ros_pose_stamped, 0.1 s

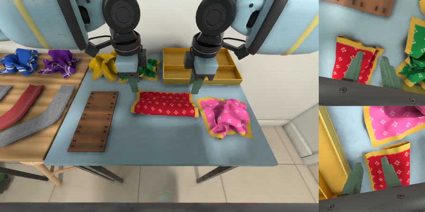R 546 -111 61, 0 0 -100, -100 0 0, 35. L 552 78 64, 1 -1 -100, 100 0 1, 33. Base. Head 0 54. Camera 242 0 372, 58 0 -81, 0 -100 0
right_pose: {position: {x: 0.5464, y: -0.1112, z: 0.0609}, orientation: {x: -0.705, y: 0.709, z: 0.002, w: 0.001}}
right_gripper: {position: 0.0349}
left_pose: {position: {x: 0.5521, y: 0.0780, z: 0.0636}, orientation: {x: 0.706, y: 0.708, z: 0.000, w: 0.006}}
left_gripper: {position: 0.0334}
base: {forward: 0.0000, left: 0.0000, turn_left: 0.000}
head: {pan: 0.002, tilt: 0.950}

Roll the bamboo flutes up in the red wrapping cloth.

right_pose: {position: {x: 0.5324, y: -0.1132, z: 0.0599}, orientation: {x: -0.702, y: 0.713, z: 0.002, w: 0.001}}
right_gripper: {position: 0.0488}
left_pose: {position: {x: 0.5401, y: 0.0800, z: 0.0626}, orientation: {x: 0.713, y: 0.702, z: 0.000, w: 0.006}}
left_gripper: {position: 0.0438}
